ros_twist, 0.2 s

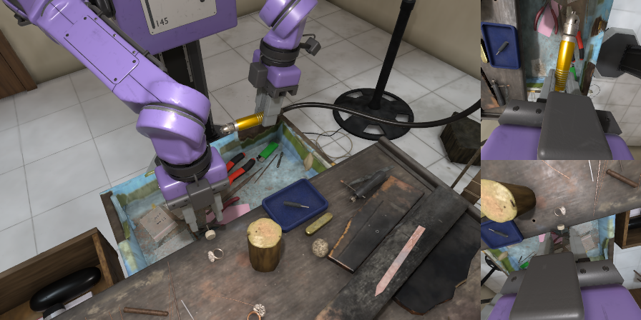R 669 -213 168, 9 -1 -100, -10 -99 0, 34. L 537 -5 193, -1 -20 -98, -100 9 -1, 23. Camera 953 -277 633, -58 29 -76, 50 86 -6

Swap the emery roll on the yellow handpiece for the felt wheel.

right_twist: {linear: {x: 0.001, y: 0.004, z: -0.103}, angular: {x: 0.00, y: 0.00, z: 0.00}}
right_gripper: {position: 0.034}
left_twist: {linear: {x: 0.000, y: 0.000, z: 0.000}, angular: {x: 0.00, y: 0.00, z: 0.00}}
left_gripper: {position: 0.000}
